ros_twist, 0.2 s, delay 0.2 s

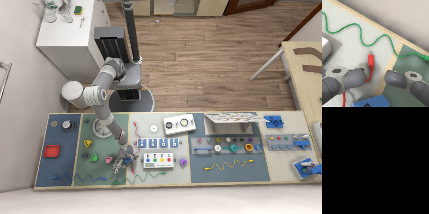R 736 71 856, 75 17 -65, 37 -91 20, 24, tips 0 -25 158, 30 125 157, 0 23 160, -30 124 158. Base. Camera 767 264 2279, -33 5 -94, 6 100 3

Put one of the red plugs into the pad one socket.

twist: {linear: {x: -0.001, y: -0.001, z: -0.007}, angular: {x: 0.02, y: 0.00, z: -0.01}}
gripper: {position: 0.025}
thumb: {thumb_x: 0.000, thumb_y: 0.000, thumb_z: 0.000}
index: {index_x: 0.000, index_y: 0.000, index_z: 0.000}
middle: {middle_x: 0.000, middle_y: 0.000, middle_z: 0.000}
ring: {ring_x: 0.000, ring_y: 0.000, ring_z: 0.000}
cmd_vel: {linear: {x: 0.000, y: 0.000}, angular: {z: 0.00}}
